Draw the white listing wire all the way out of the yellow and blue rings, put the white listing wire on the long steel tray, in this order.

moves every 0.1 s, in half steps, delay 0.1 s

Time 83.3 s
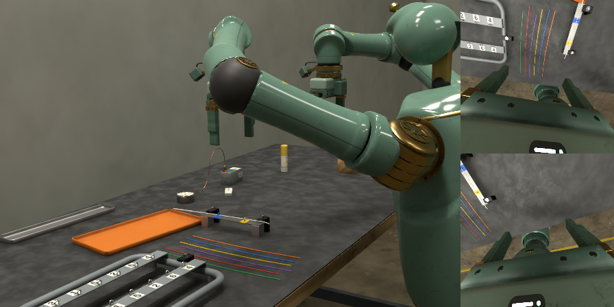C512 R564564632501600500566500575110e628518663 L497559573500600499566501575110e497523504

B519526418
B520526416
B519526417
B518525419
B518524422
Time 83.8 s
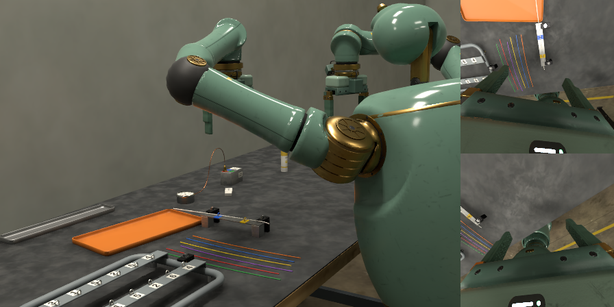C512 R579564645501600499585500552110e650518655 L498560607500600499586501552110e477523542

B517523425
B516522431
B514519440
B512517447
B509514457
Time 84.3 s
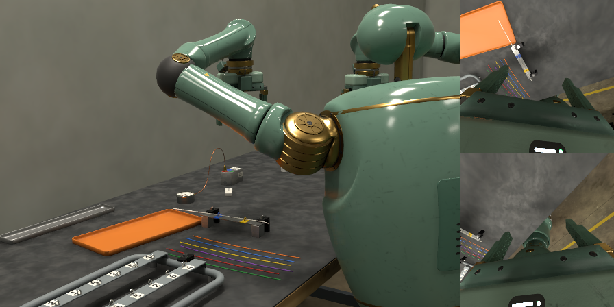C512 R592564651500600499595500532110e662518646 L505560632500600499595501532110e470523570

B507510468
B505507479
B502503490
hold
hold
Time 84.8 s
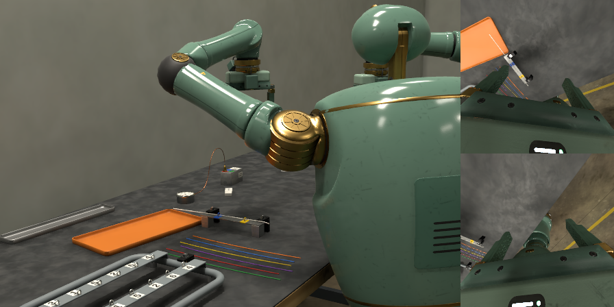C512 R597564652500600499597500524110e668518641 L509560641500600499597501524110e469523585

hold
hold
hold
hold
L474528485500486500460
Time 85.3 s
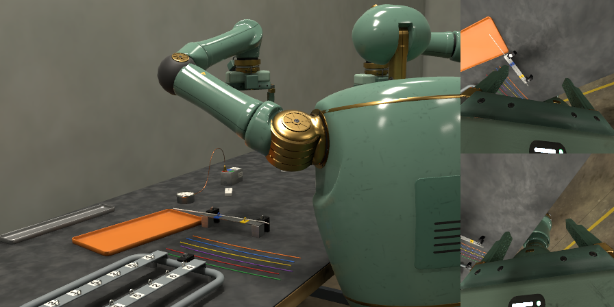C512 R597564652500600499597500524110e668518641 L509560641500600499597501524110e469523584

L444560472500470500460
L428576464501462498460
L430574465501464498460
L434574465500464500467
L434572465499464502500
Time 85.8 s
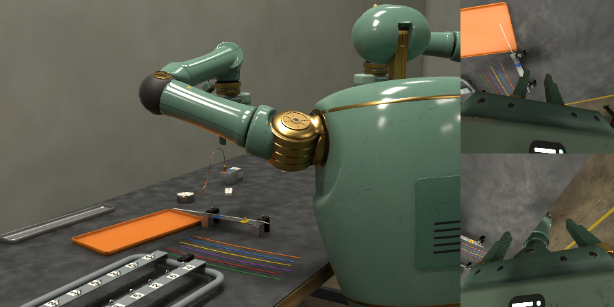C512 R597564652500600499597500524110e668518641 L493577633500600500586500551026e458535571

L431574466500464500500
L433576467500464500500
L439578469500464500500
L447582471502464501500
L461580479502468501500
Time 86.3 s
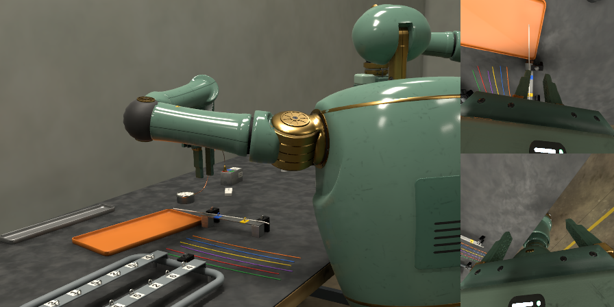C512 R597564652500600499597500524110e668518641 L477598625500600500565500576026e452547557

L476570486500474500500
L489540495500486500500
hold
hold
L501498498
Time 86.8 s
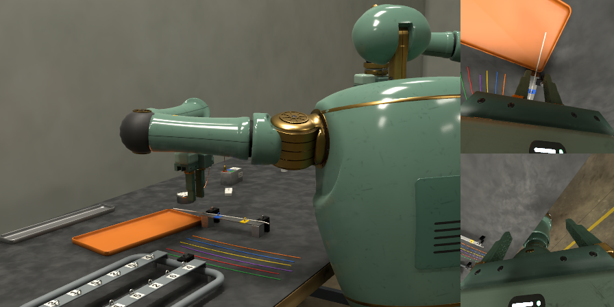C512 R597564652500600499597500524110e668518641 L474607623500600500555500583026e452550555

hold
hold
L504526498500498500500
L506550494
L504554493
L502538497
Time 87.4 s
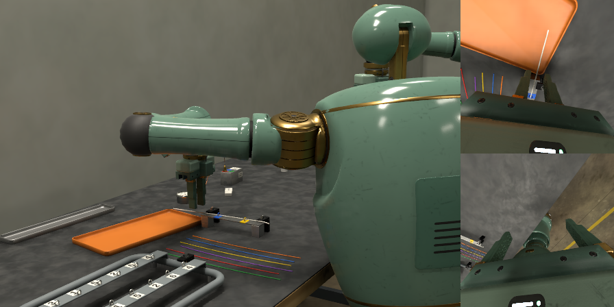C512 R597564652500600499597500524110e668518641 L474615622500600500555500584026e452552555

L501520498
hold
L500500500
hold
L500500500500500500474
hold
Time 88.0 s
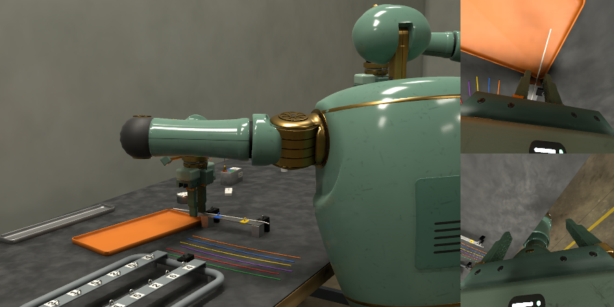C512 R597564652500600499597500524110e668518641 L474618622500600500555500584021e452553555

L501498498
hold
L498498499
L488498507
L474498517
L457498529
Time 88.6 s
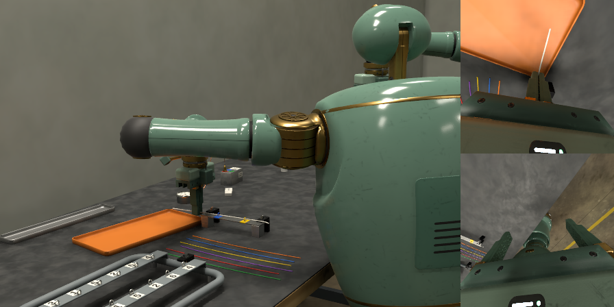C512 R597564652500600499597500524110e668518641 L473618623500600500555500584001e452553556

L440498539
L427498547
L420498550
L418498553
L417496555
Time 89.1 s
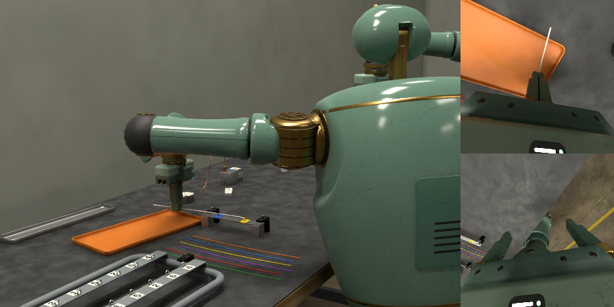C512 R597564652500600499597500524110e668518641 L455618634501600499555500584001e453553565

L418492553
L424482548
L451458530
L481438511e507472512
L497450501
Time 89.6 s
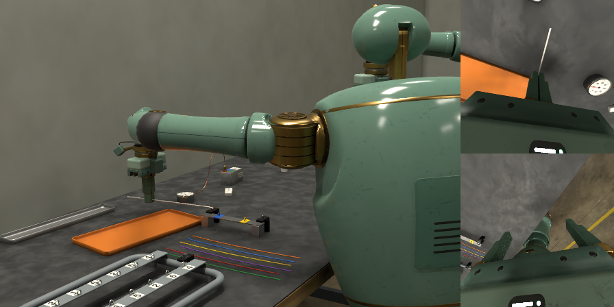C512 R597564652501600499597500524110e668518641 L439612646501600499555500584001e457551576

hold
L500498500
hold
hold
L482498495498514503500
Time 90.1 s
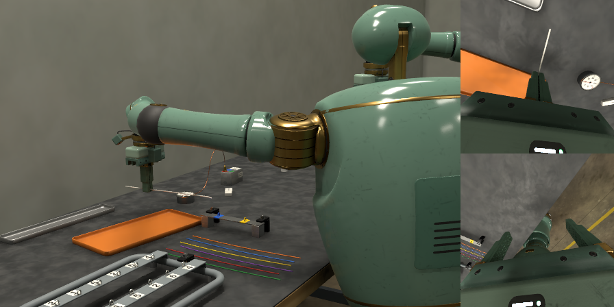C512 R597564652500600499597500524110e668518641 L438608646500600500555500584001e457550576

L462498491496528507500
L453500490494536508500
L455500491494536508500
L455498491494536508500
L455498491496536509500
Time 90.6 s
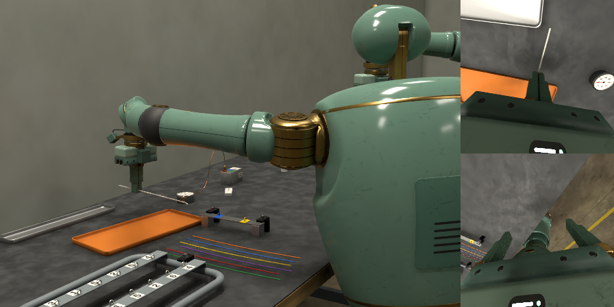C512 R597564652500600499597500524110e668518641 L429608644495600496574507567001e459551580

L455498491496536509500
L457500493496536509500
L458498494498536511500
L458498494498538511500
L458498494498536511500
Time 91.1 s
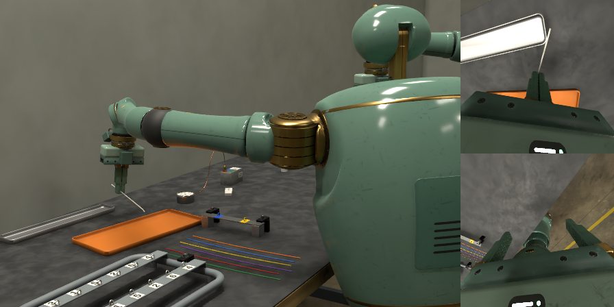C512 R597564652500600499597500524110e668518641 L417608642486599496591515538001e459553581

L460498495501536510500
L460498495501536510500
L460498495501536510500
L462498496501536510500
L465498495502536511500
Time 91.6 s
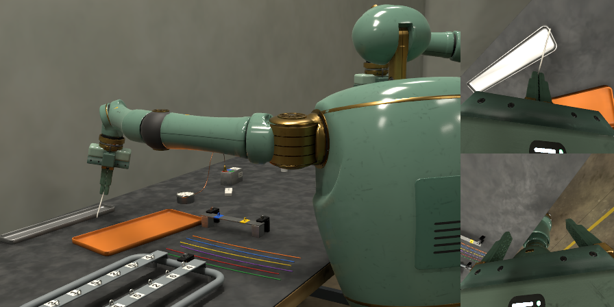C512 R597564652500600499597500524110e668518641 L408608641478598501597521510001e459554580

L466498497502536511500
L466498497502536511500
L468498498503536509500
L471500497503536509500
L472502498505536511500e493500478
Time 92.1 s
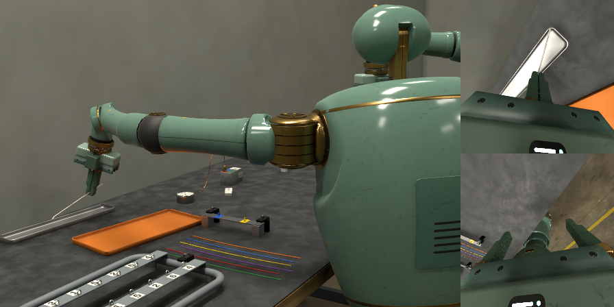C512 R597564652500600499597500524110e668518641 L398608641472595512592530476001e457555576

L476504500506536509500
L478506500506536509500
L484510502504536508500
L487520501506530506500
L488528499505520503500
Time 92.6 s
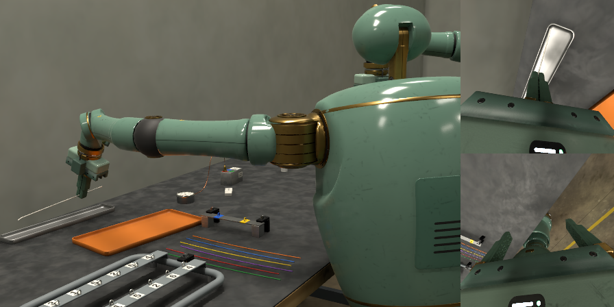C512 R597564652500600499597500524110e668518641 L393610641471592525578538449001e456557572

L492520497503510502500
hold
hold
hold
hold
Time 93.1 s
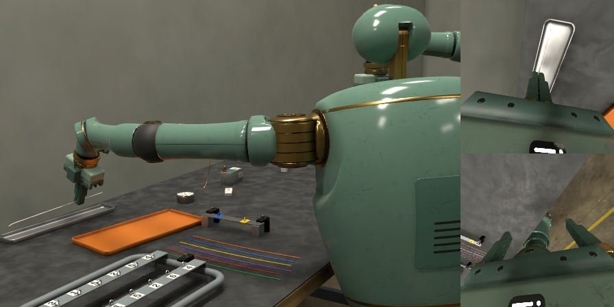C512 R597564652500600499597500524110e668518641 L391613641472592529574540445001e455559572

hold
L503522499
L504542501497500501500
L504544501
L503530499
L501514498
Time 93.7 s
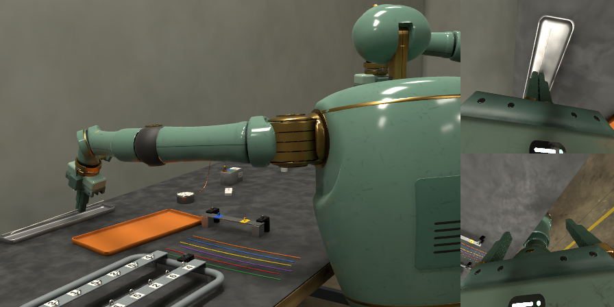C512 R597564652500600499597500524110e668518641 L392621641472592527574539445001e456562573

hold
hold
hold
L501498498500502500515
hold
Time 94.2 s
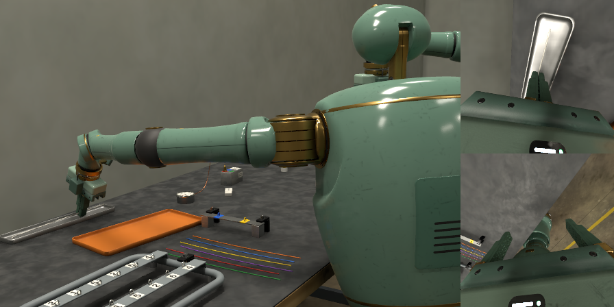C512 R597564652500600499597500524110e668518641 L392622641472592528573539445012e456562573

hold
hold
L501486498
L501464498
L500434500
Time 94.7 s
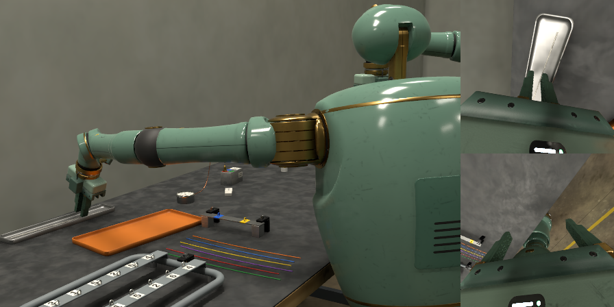C512 R597564652500600499597500524110e668518641 L392619641472592528573539444016e456561572

L500410500
L501400498
L501398498
L500422500e504462512
L500458500
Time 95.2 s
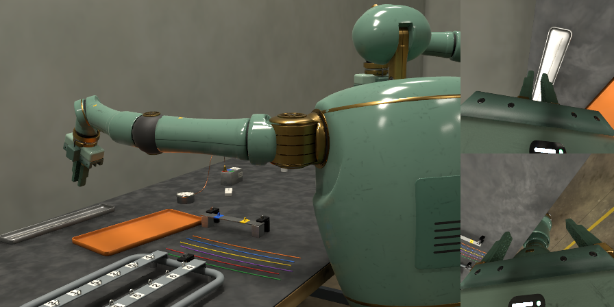C512 R597564652500600499597500524110e668518641 L392596641472592528573539444016e456552572

hold
hold
hold
hold
hold
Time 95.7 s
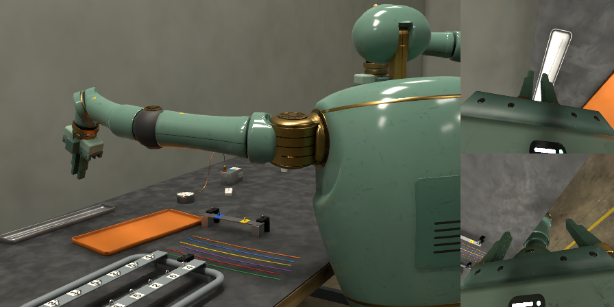C512 R597564652500600499597500524110e668518641 L392595641472592528573539444016e456551573

hold
hold
hold
hold
hold
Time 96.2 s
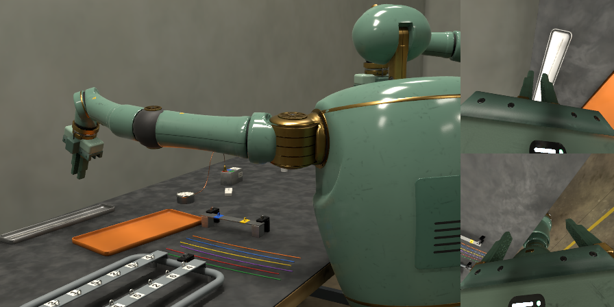C512 R597564652500600499597500524110e668518641 L392595641472592528573539444016e456551573

done
